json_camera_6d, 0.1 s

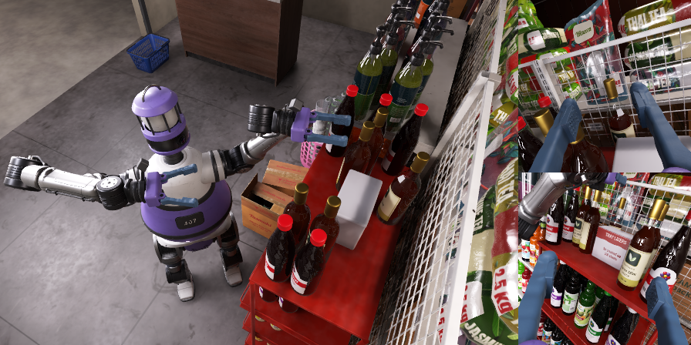R -178 34 908, 99 -10 9, 13 78 -61, 100. L 206 -104 831, 96 17 -22, -27 76 -59, 58. Camera 2326, 1 -61 -79
{"right": {"position": [-0.178, 0.034, 0.908], "rotation": [0.007, -0.615, -0.789, 0.132, 0.782, -0.609], "gripper": 0.100}, "left": {"position": [0.206, -0.104, 0.831], "rotation": [-0.069, -0.627, -0.776, -0.269, 0.761, -0.591], "gripper": 0.058}}

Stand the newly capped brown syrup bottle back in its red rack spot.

{"right": {"position": [-0.178, 0.034, 0.908], "rotation": [0.007, -0.615, -0.789, 0.132, 0.782, -0.609], "gripper": 0.100}, "left": {"position": [0.207, -0.104, 0.831], "rotation": [-0.068, -0.627, -0.776, -0.268, 0.761, -0.591], "gripper": 0.058}}
